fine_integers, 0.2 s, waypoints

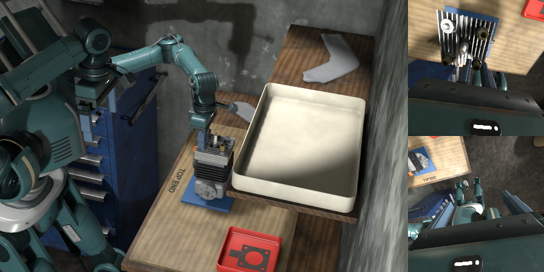R 311 -167 527, 0 0 -100, 0 -100 0, 110. L 442 224 218, 1 0 -100, -4 -100 0, 22. Base. Camera 799 -1071 1240, -21 77 -60, 96 29 3
31090,-16661,52694,-31411,9,-4,11000,44179,22362,21833,31397,-648,92,2177,0,0,0

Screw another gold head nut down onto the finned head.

31108,-16649,52708,-31414,7,-5,11000,44171,22382,21830,31379,-744,87,2858,-1,-15,1
